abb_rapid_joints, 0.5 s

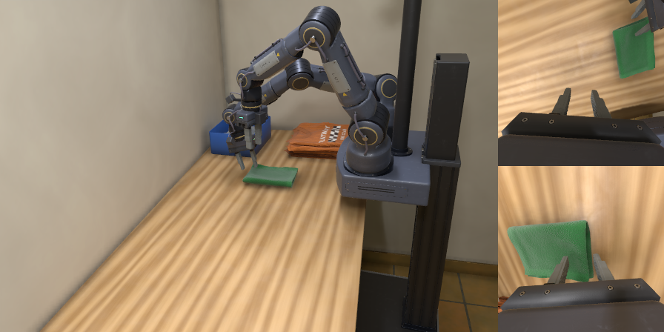R joints -36 86 -50 57 -142 -72 87, 547 -24 56, -24 -1 -97, 97 6 -24, 47. L joints -2 23 6 105 -27 58 4, 438 199 251, 0 0 -100, -34 -94 0, 39. Torso joints 575. Base. Camera -51 1522 809, 33 -85 -41, -94 -34 -5
T_ROB_R: MoveAbsJ [-36.0,85.7,-50.1,56.8,-142.3,-72.2,87.4], vmax, fine, tool0;
T_ROB_R: g_MoveTo 47.1;
T_ROB_L: MoveAbsJ [-2.5,23.1,6.2,104.8,-26.7,58.2,3.9], vmax, fine, tool0;
T_ROB_L: g_MoveTo 38.6;
Set_torso [575.0];
Set_base [0.0,0.0,0.0];

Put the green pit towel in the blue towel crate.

T_ROB_R: MoveAbsJ [-34.8,88.5,-49.7,55.5,-141.3,-69.8,87.2], vmax, fine, tool0;
T_ROB_R: g_MoveTo 48.5;
T_ROB_L: MoveAbsJ [-2.5,23.1,6.2,104.8,-26.7,58.2,4.0], vmax, fine, tool0;
Set_base [0.1,-0.1,0.0];
